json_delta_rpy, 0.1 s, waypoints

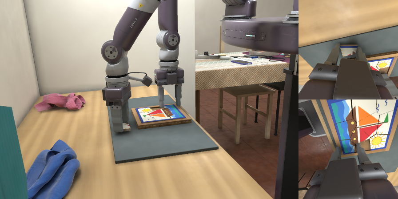R 351 -108 41, 0 0 -100, 100 1 0, 50. L 536 14 31, 0 0 -100, -39 -92 0, 52. Base. Camera 575 809 345, -15 -94 -29, -98 18 -5

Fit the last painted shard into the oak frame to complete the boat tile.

{"right": {"position": {"x": -0.5, "y": -13.5, "z": 16.5}, "rotation": {"roll": 0.0, "pitch": -0.1, "yaw": -0.3}, "grip": 0.96}, "left": {"position": {"x": -13.8, "y": -14.0, "z": 26.4}, "rotation": {"roll": -0.1, "pitch": -0.1, "yaw": -7.8}, "grip": 0.53}, "base": {"forward": 0.3, "left": -0.1, "turn_left": 0.0}}
